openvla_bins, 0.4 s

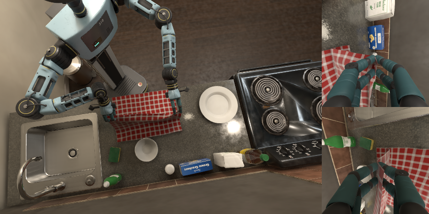R -288 74 1038, 9 71 70, -13 -69 71, 0, tips 18 0 130, 19 11 133, -19 12 131, -19 0 128. L 97 24 1038, 22 94 25, 2 25 -97, 0, tips 18 5 132, 19 -6 132, -19 -6 132, -19 7 133. Camera 2153, -1 -21 -98

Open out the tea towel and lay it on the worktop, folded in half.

128 128 128 128 128 128 0 128 128 128 128 128 128 128 128 128 128 128 128 128 128 128 128 128 128 0 128 128 128 128 128 128 128 128 128 128 128 128
